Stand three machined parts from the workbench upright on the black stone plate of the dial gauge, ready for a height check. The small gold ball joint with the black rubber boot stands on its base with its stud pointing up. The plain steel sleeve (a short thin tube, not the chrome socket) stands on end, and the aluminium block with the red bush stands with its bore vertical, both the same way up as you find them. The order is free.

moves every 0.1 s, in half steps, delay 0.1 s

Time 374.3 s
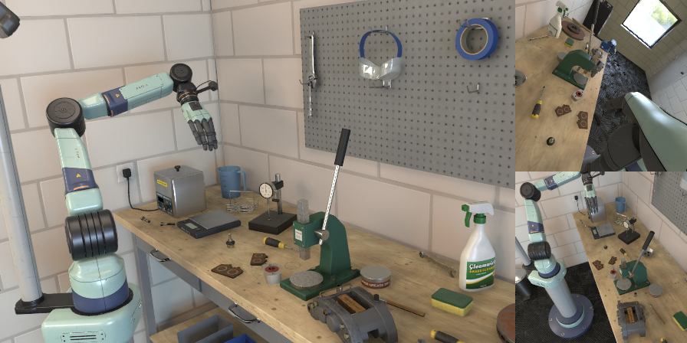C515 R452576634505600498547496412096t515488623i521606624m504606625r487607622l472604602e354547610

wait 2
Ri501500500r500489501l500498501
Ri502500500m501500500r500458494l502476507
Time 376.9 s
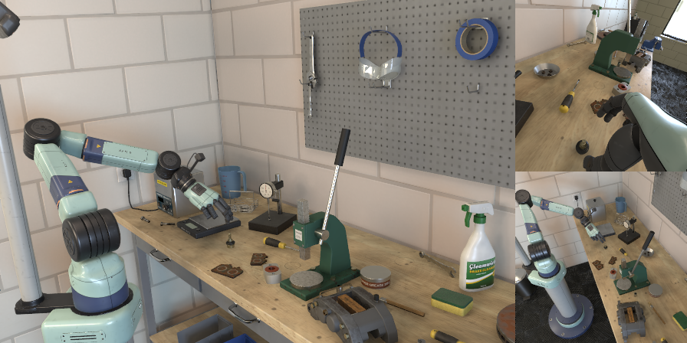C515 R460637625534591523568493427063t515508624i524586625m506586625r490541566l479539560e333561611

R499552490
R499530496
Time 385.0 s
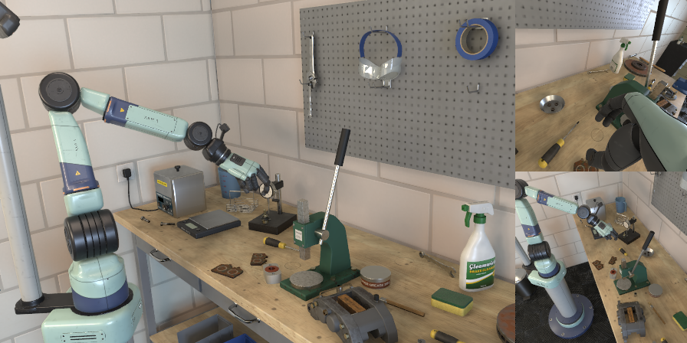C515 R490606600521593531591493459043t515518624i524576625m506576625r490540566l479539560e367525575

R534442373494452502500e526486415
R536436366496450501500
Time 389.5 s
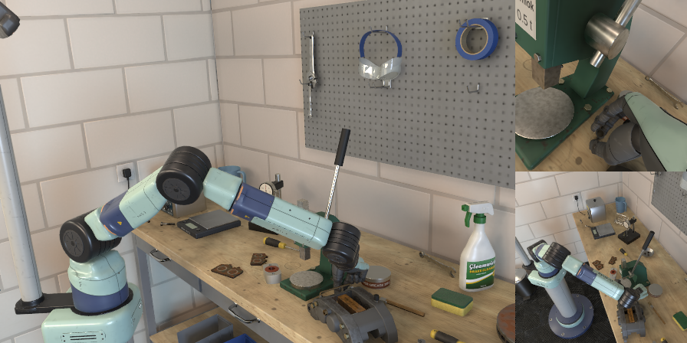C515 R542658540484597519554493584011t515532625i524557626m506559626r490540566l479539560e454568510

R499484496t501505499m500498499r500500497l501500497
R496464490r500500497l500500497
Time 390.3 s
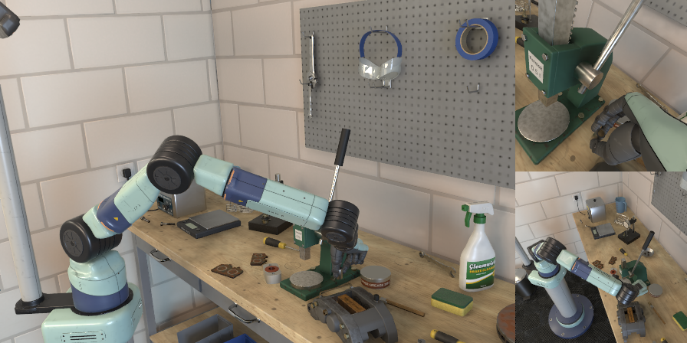C515 R541641536484597519554493584010t515533624i524556626m506560625r490541560l478540555e449561511

R466346482i499496499m500497499r499501499
R455348492500498500500t501507498l500501499
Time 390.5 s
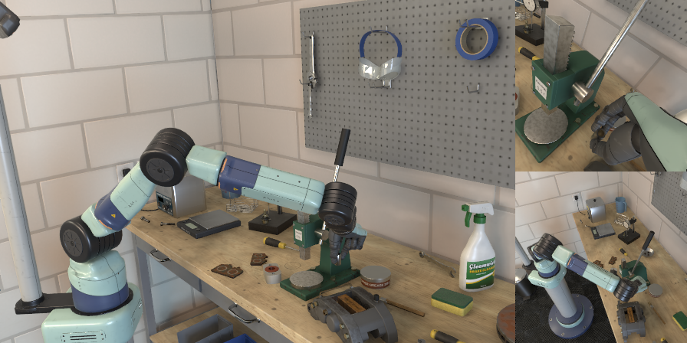C515 R539630533484597519554493584010t515533625i524557626m506560625r490541560l478540554e445556511

R443352502499496501500r500501498
R434358513499494501500
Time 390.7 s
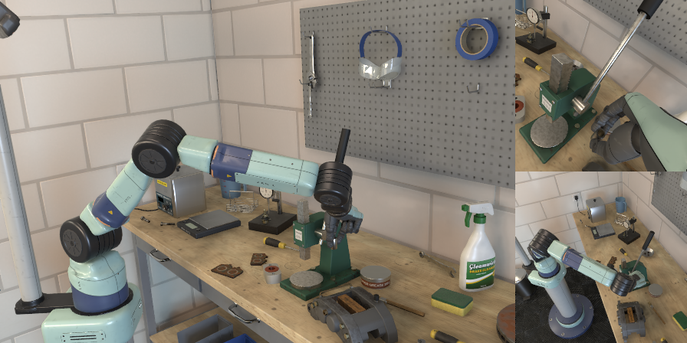C515 R537618532484597519554493584010t515533625i524556626m506560625r490542559l479541554e441552512

R426364528501494501500t501506498i499496498l500500499
R421372544501492501500
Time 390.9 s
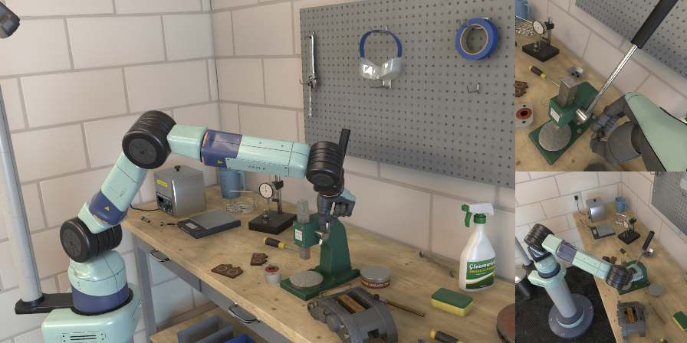C515 R532608533484597518553493585010t515534624i524556626m506560625r490542558l478541553e436546514

R424390568501492501500
R432410595
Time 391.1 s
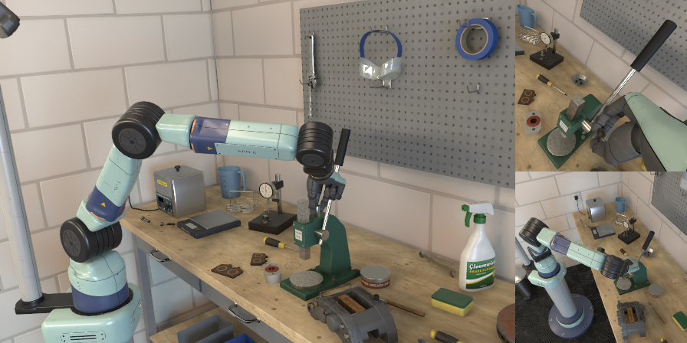C515 R526598535483597518551493586010t515533624i524556625m506560625r490542558l478541553e431541516

R449444620500492500500
R466476640500492500500
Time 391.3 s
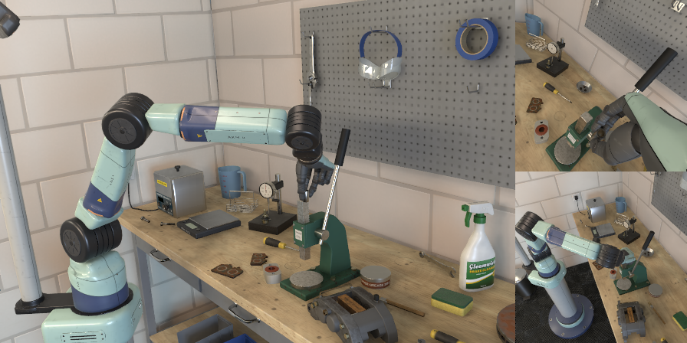C515 R521590541483597518549493587010t515533624i524556625m506560625r490542558l478541552e425536520

R486506649500492500500
R497526653501492501500
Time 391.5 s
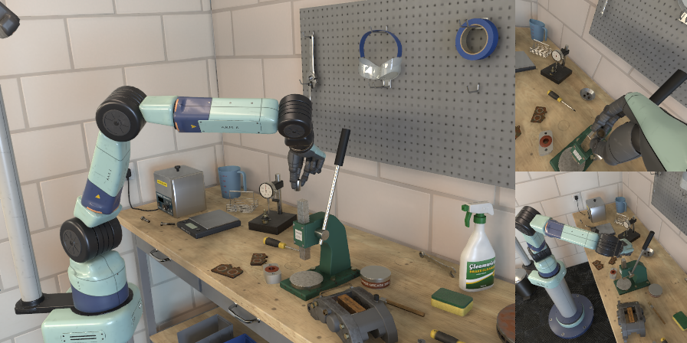C515 R517587550483597517548493588010t515533624i524556625m506560625r490542558l478541552e422533524

R504538655501492501500
R508544653
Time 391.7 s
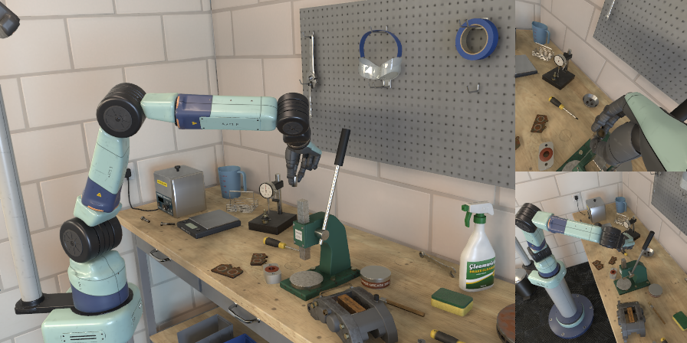C515 R516588562482597517546493589010t515533624i524556625m506560625r490542558l478541552e422532527

R510546652500494500500
R510548652500494500500
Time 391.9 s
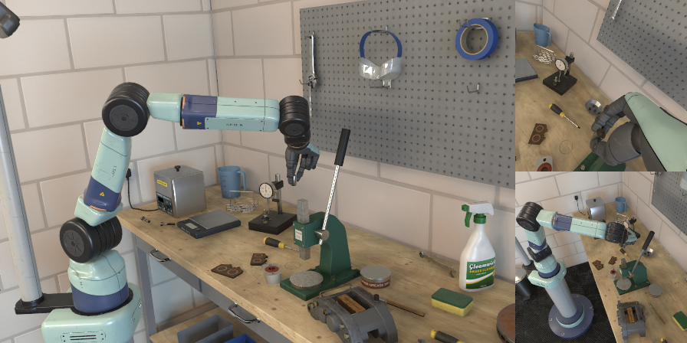C515 R517591573481597517544493589010t515533624i524556625m506560625r490542558l478541552e423532530

R510548652500492500500
R510546652500492500500
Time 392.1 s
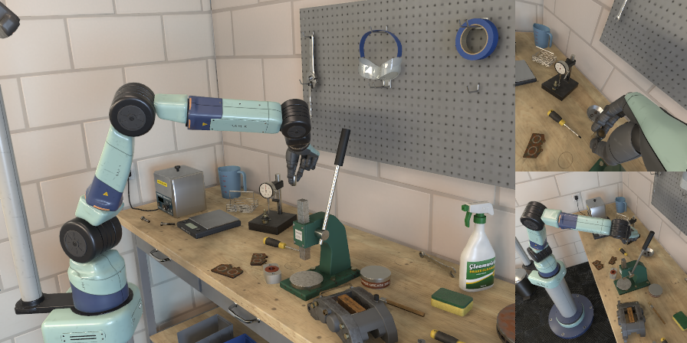C515 R517595584481597516543493590010t515533624i524556625m506560625r490542558l478541552e426533533

R510546652501492499500
R510546652501492499500
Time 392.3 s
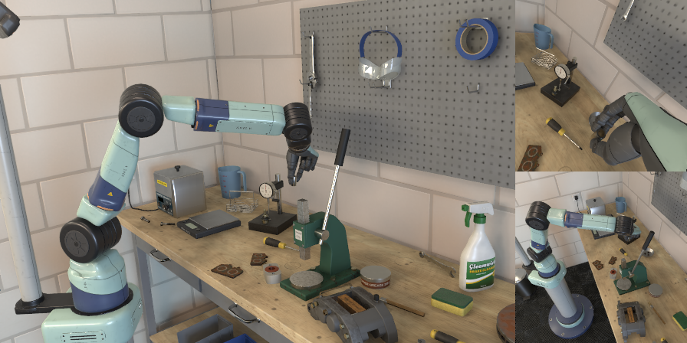C515 R518598596480597516541493591010t515533624i524556625m506560625r490542558l478541552e430535536

R510546652501494499500
R510548652500494500500
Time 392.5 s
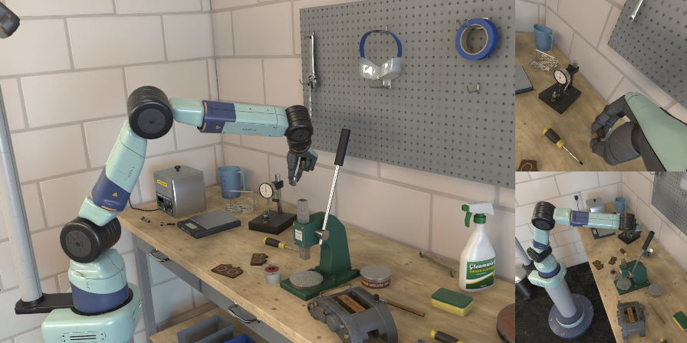C515 R519602607480597516539493592010t515533624i524556625m506560625r490542558l478541552e434537539

R508550651500494500500
R506556650500492500500
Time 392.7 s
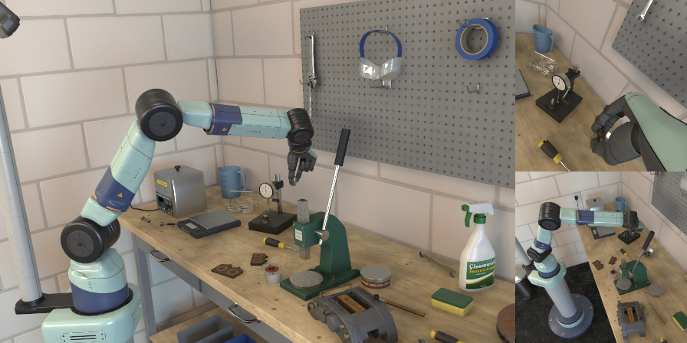C515 R519605618480597515537493592010t515533624i524556625m506560625r490542558l478541552e438539543

R503562647
R496572643501494499500
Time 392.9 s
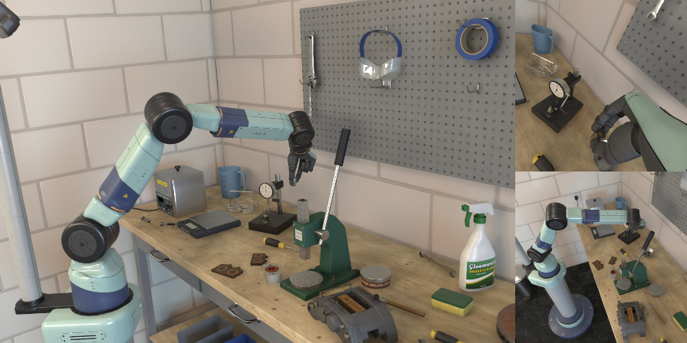C515 R520609629479597515536493593010t515533624i524556625m506560625r490542558l478541552e443542549

R492580636500494497500
R489586625
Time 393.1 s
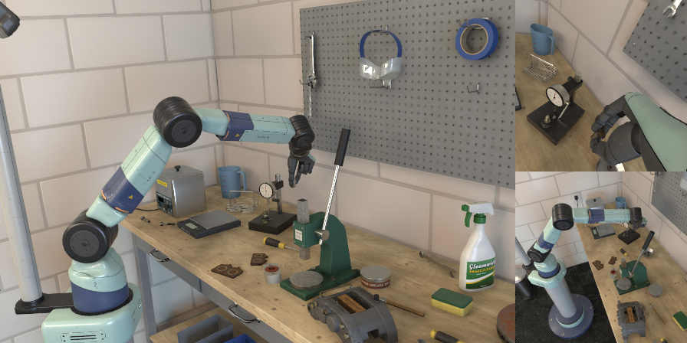C515 R520614640479597514534493594010t515533624i524556625m506560625r490542558l478541552e447546554

R485586610
R483582593500498500500i500497499m500496498
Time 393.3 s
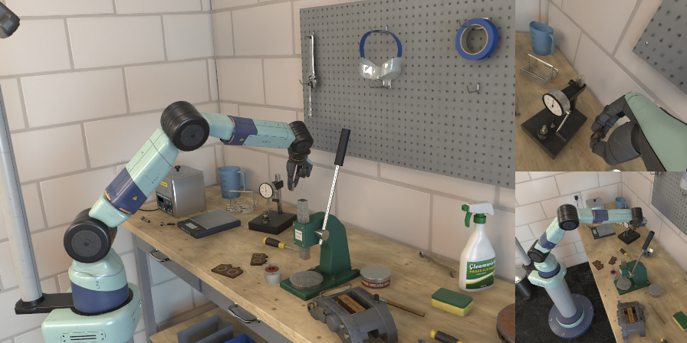C515 R519620650479597514532493594010t515533624i524556625m506560625r490542558l478541552e450550560

R483570571
R486554553
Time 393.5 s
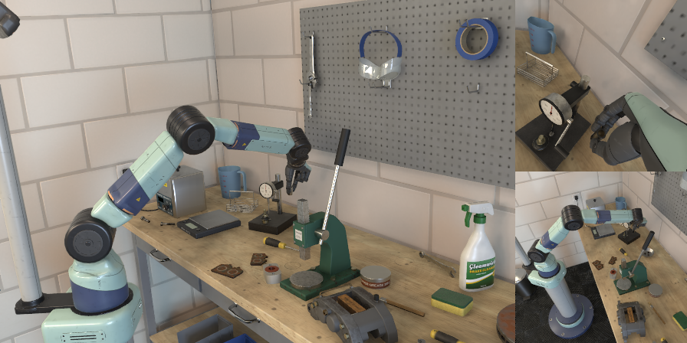C515 R517626658479597514532493595009t515533624i524556625m506560625r490542558l478541552e452553564

R491534532
hold
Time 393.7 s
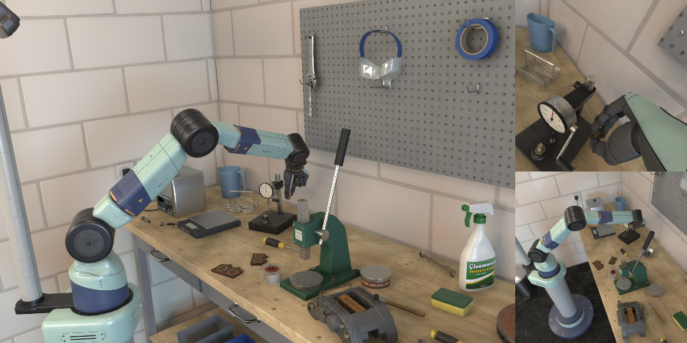C515 R516631662479597514531493595009t515533624i524556625m506559625r490542558l478541552e454556567

R498508507t500504499i499498500m500498499
Rr500500501l501500501
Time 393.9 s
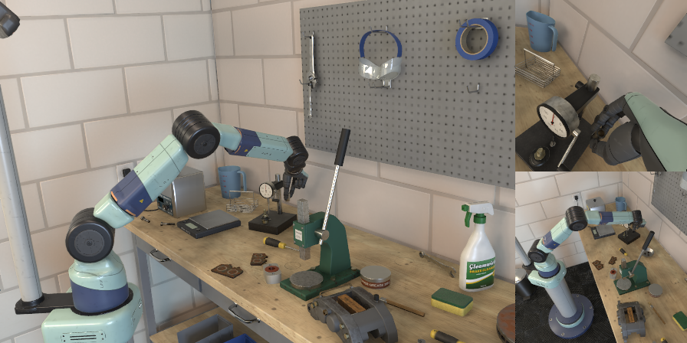C515 R516633664479597514532493595009t515533624i524556625m506559625r490542558l478541552e454557568

hold
Rr500499502l501499501
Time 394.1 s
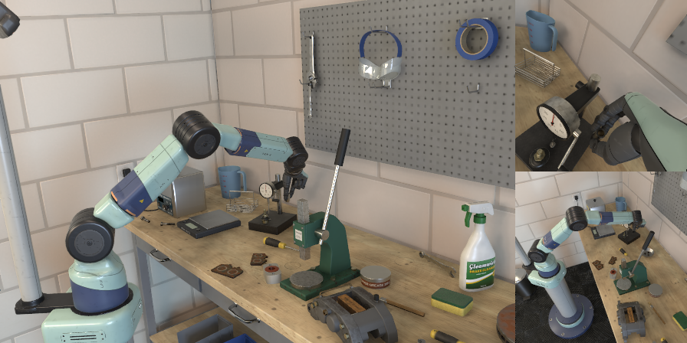C515 R516634664479597514532493595010t515533624i524557626m506560625r490542558l478541553e455557568

R500500500
R497508500
R494518502
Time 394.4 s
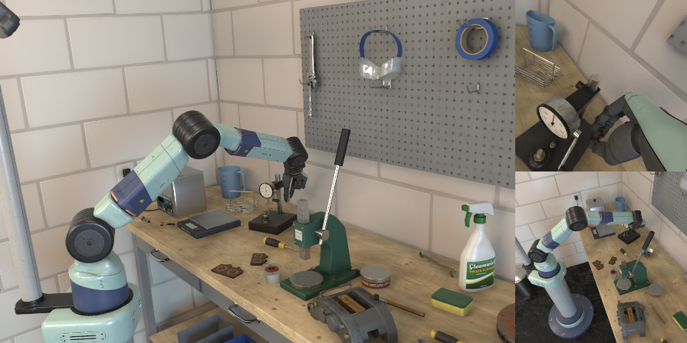C515 R516634665479597514532493595010t515533624i524556626m506560625r490541559l479540554e455557568

R491534502
R488544505
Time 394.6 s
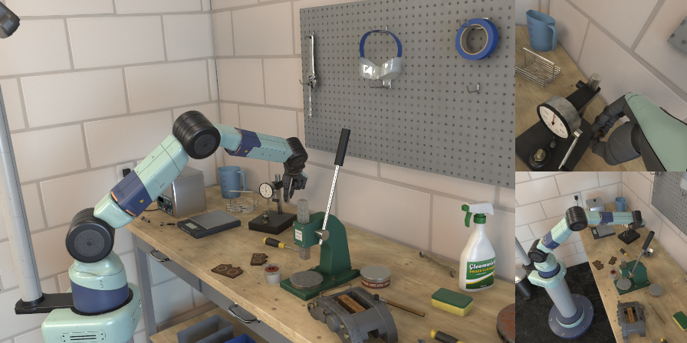C515 R515634665479597514532493595010t515533624i524556626m506560625r490541560l479540554e455557568

R487552506
R488554508
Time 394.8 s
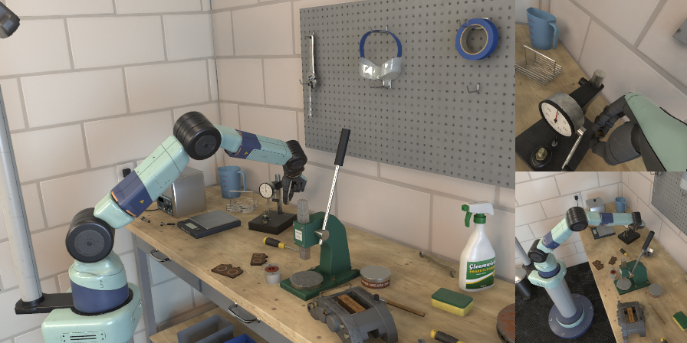C515 R515637665479597514532493595010t515533624i524556626m506560625r490541560l479540554e455558568

R488552508
R488548508
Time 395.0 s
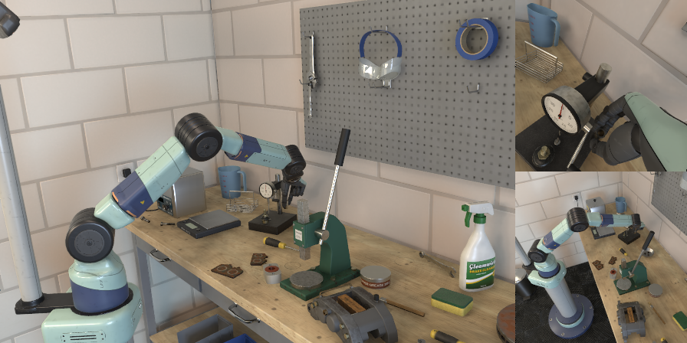C515 R514641665479597514532493595010t515533624i524556626m506560625r490541560l479540554e456559569

R491540505
R493534504
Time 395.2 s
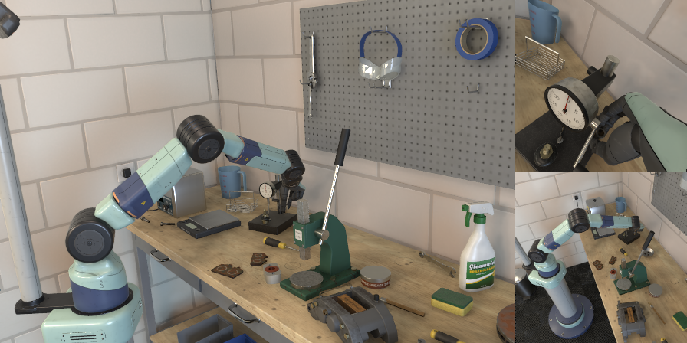C515 R513645666479597514532493595010t515533624i524556626m506560625r490541560l479540554e457560569

R497528503
R499520501
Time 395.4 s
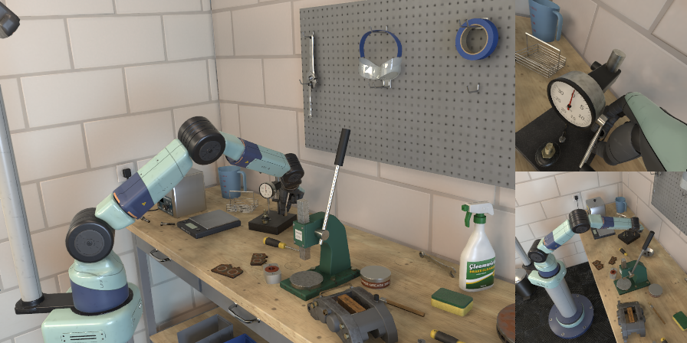C515 R512648666479597514532493595010t515533624i524556626m506560625r490541560l479540554e458561569

hold
hold
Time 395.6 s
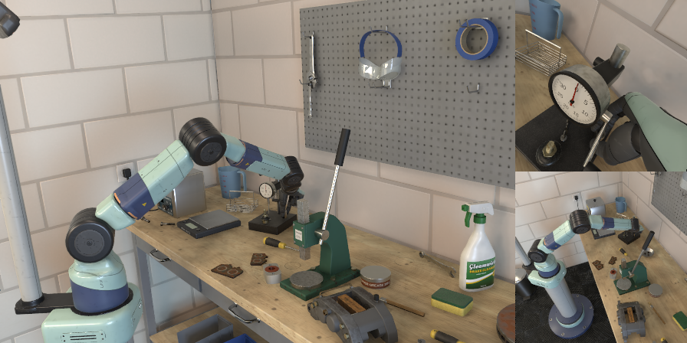C515 R512650666479597514532493595010t515533624i524556626m506560625r490541560l479540554e458562569

R500502500
hold
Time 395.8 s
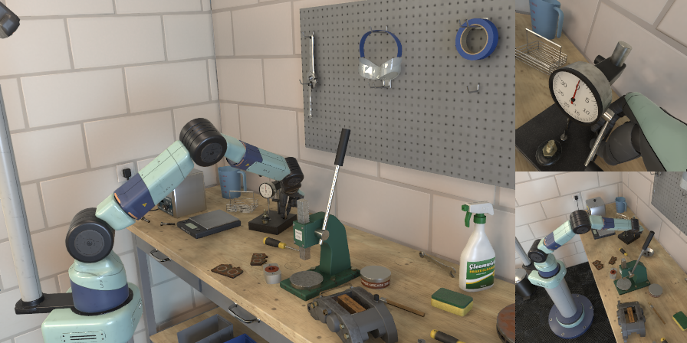C515 R512650667479597514531493595010t515533624i524556626m506560625r490541560l479540554e458562569

hold
Rt500502499i500499499m500499499
R500498500t499500500i500499500m500499500
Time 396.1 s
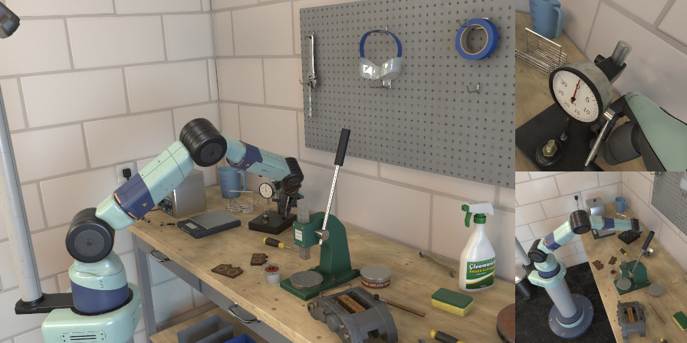C515 R512651667479597514532493595010t515533624i524556626m506560625r490541560l479540554e459562569

R501496499t500498500i500502500m500502500
R501494499t500496500i500505500m500504500
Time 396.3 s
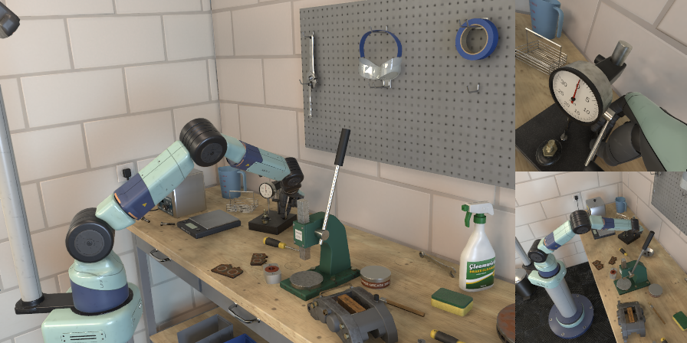C515 R512651667479597514532493595011t515532624i524557626m506560625r490541560l479540554e458562569

R509484492t500490500i502517500m500511500r500500502l500500501
R518472484t500479500i499523500m500522501r500499503
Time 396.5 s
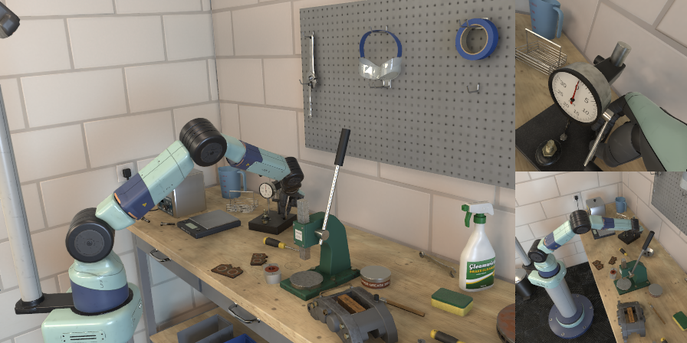C515 R512650666479597514532493595017t515530624i524560626m506563625r490541560l479540554e458562569

R528452465499498496500t500471500i499530500m500530501r500498503l500499502
R533438444498496491500t500468499i498530499m500533500r500499503
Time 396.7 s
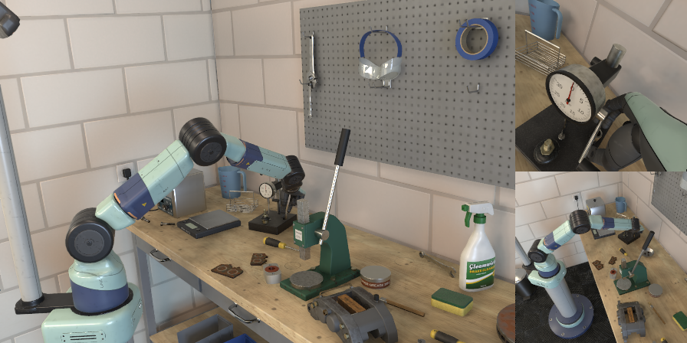C515 R513648665479597514532493595046t515517625i524577626m506578626r491540562l479540555e458562569

R528436414495492483500t500477498l500500502
R521446388491488475500r500500502l500500502
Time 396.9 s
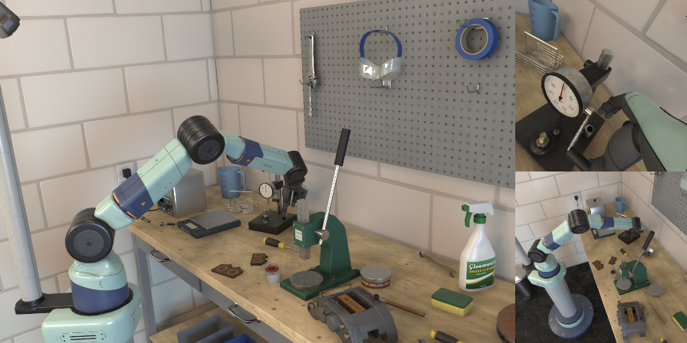C515 R516643661481597513530493595088t515495625i524598626m506599626r491540564l479539556e457560567

R503462368489484467500i500505499
R491480358488482462500r500500502l500500502
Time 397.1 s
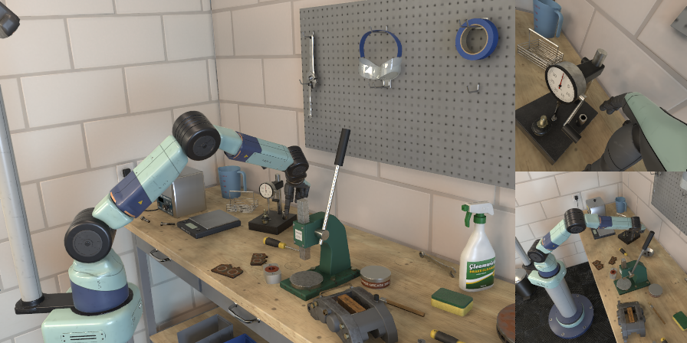C515 R518639653487599511527493596096t515489623i523602625m506605625r491540565l479539557e455556563

R477492354488482460500
R469502354488480457500l500500502
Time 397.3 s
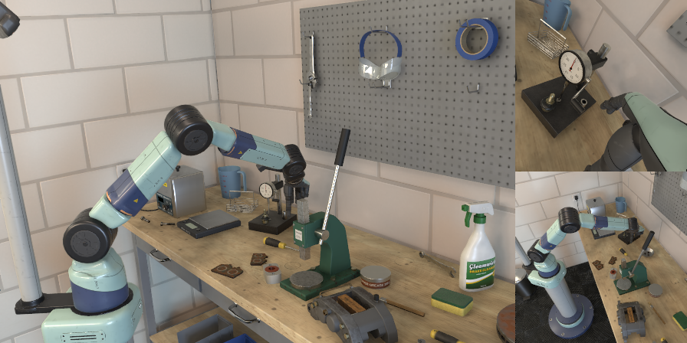C515 R518638642497600508522493597096t515489623i523605624m506605625r491540566l478539558e452551556

R460506356491480457500
R453510357491480457500
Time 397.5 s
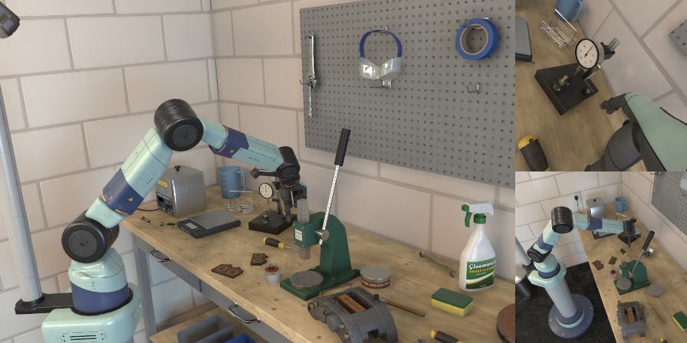C515 R516638631507600505516493598096t515488623i523605624m506605625r491540566l478539559e447546548

R443512358493480456500
R436514362493480456500
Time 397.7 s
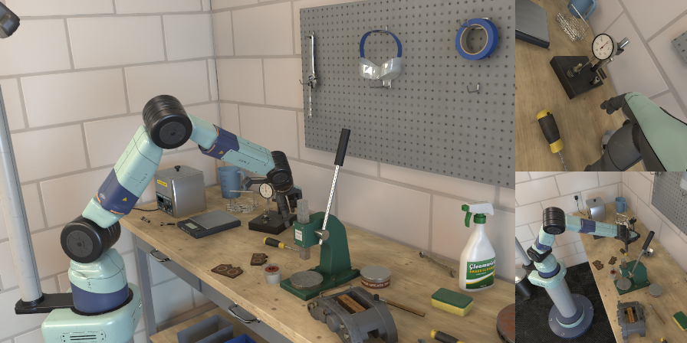C515 R514638620518598504511494599096t515488623i523605624m506605625r491540566l478539560e442543540

R427516364495480456500
R423518368495480456500
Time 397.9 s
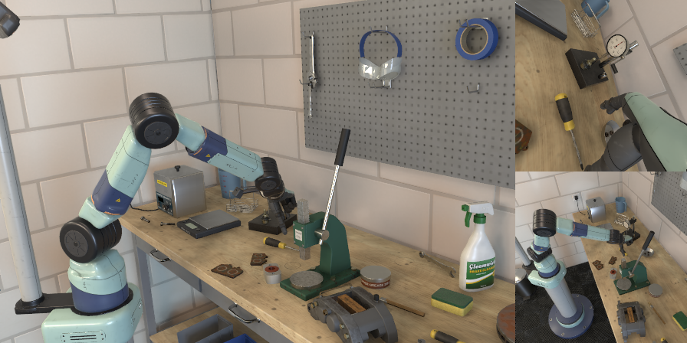C515 R509639610530595504505494600096t515488623i523605624m506605625r491540566l478539560e436540531

R418520369498480456500
R417522371500480457500
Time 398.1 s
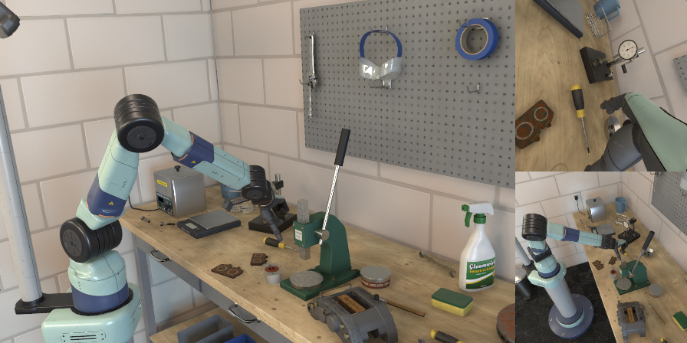C515 R504641600540592505499495600096t515488623i523605624m506605625r491540566l478539560e430539520

R420524371501480459500
R426526375502482463500
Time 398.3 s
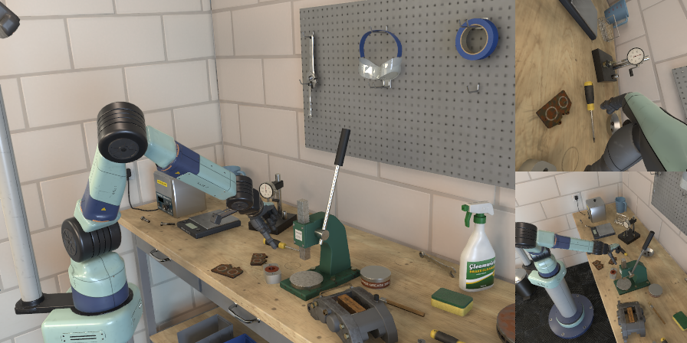C515 R498642590549587508493495600096t515488623i523605624m506605625r491540566l478539560e424542508

R440530387502486472500
R456534403501492480500
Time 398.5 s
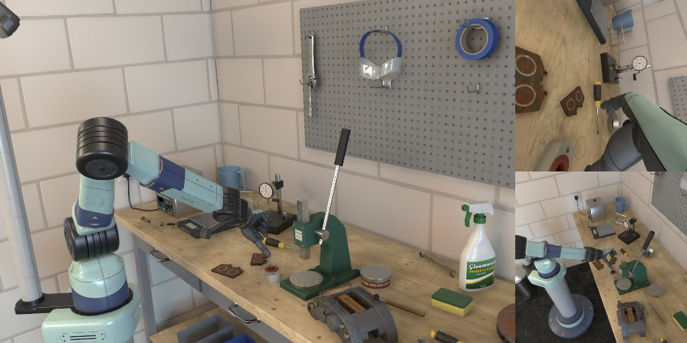C515 R493644581557581511488495599096t515488623i523605624m506605625r491540566l478539560e417547494

R477536426
R493536447
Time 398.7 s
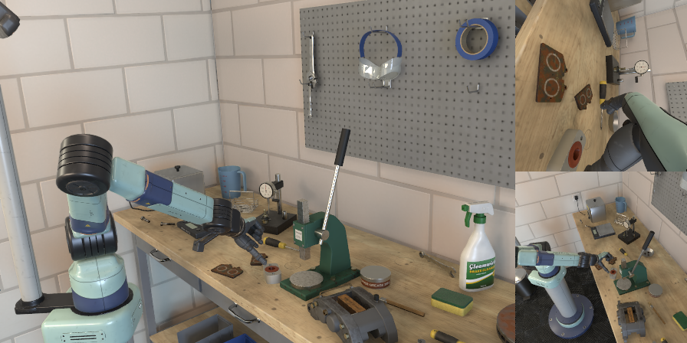C515 R490647574561578513485495599096t515488623i523605624m506605625r491540566l478539560e410553484

R502528469
hold
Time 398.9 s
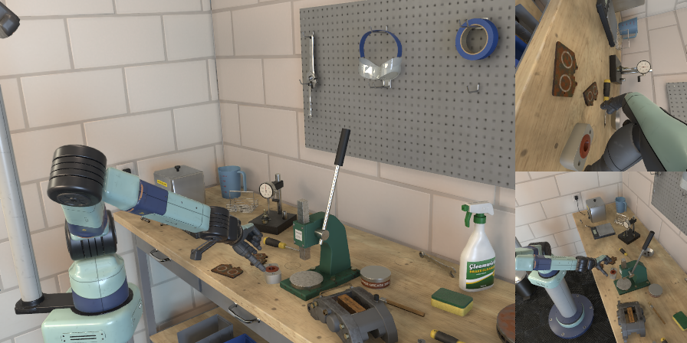C515 R490649570562577513485495599096t515488623i523605624m506605625r491540566l478539560e407557480

hold
hold
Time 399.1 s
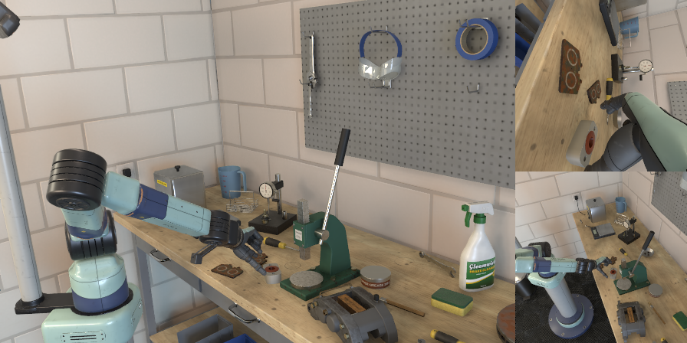C515 R490651569562577513485496599096t515488623i523605624m506605625r491540566l478539560e407559478

R501500499
hold
R503502500t500508502i500495501m500495500
R510510502
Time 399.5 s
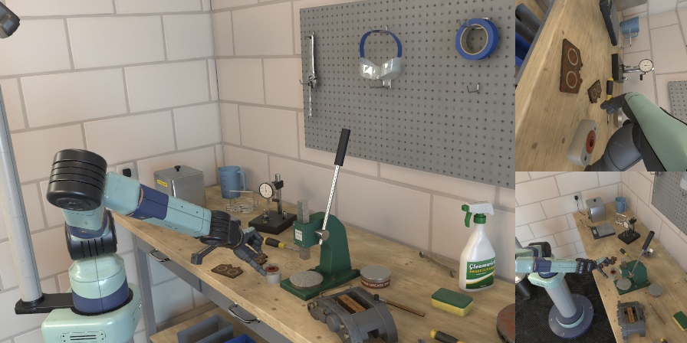C515 R490651569562578513485496599096t515488623i523605624m506605625r491540566l478539560e408559478

R517520504i500494500m500495500
R527530506t500501500i501500500m501500500
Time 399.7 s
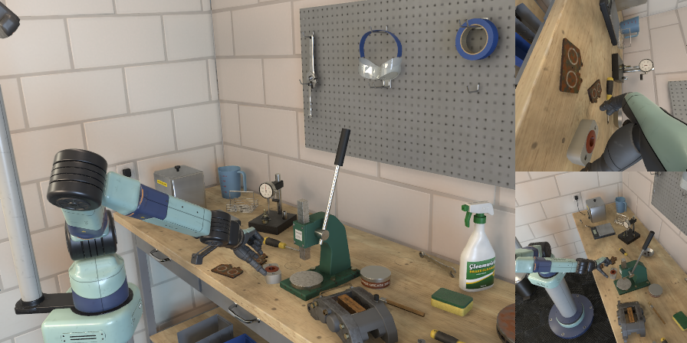C515 R490651569562578513485496599092t515494624i523601626m506601625r491540566l478539560e408559478

R531536507t500508501i500497501m500496500r500501499l501500499
R532536506500502500500t500501500i500498500m500497500r500501500l501500500
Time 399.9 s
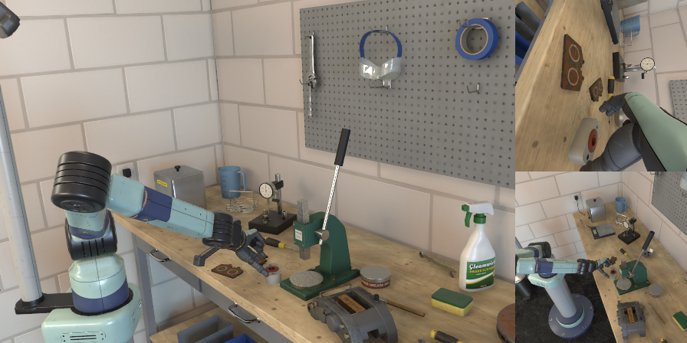C515 R492653569562578513485496599089t515496625i524599625m506600625r491540566l478539560e410560478

R527534506t500508501i500494500m500495500r500500499l500500499
R520526504t500497499i500500499m500499500r499500500l500500501
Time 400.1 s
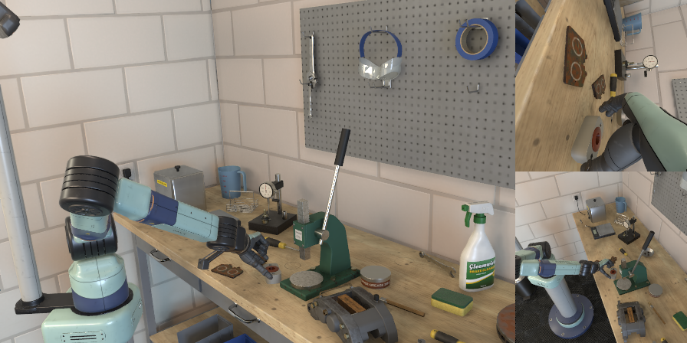C515 R495656570562578513485496599083t515500625i524597626m506598625r491540566l479539559e414563478

R513516502
R508508500t500495499m500501500
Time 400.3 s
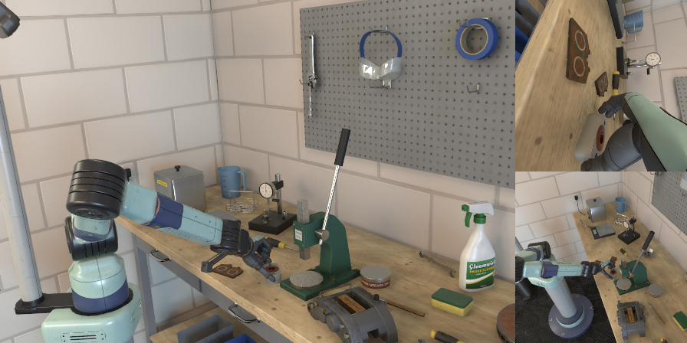C515 R496658570562578512486496599079t515501625i524595626m506596625r490540566l479539559e417565478

R503504500m500501500
hold
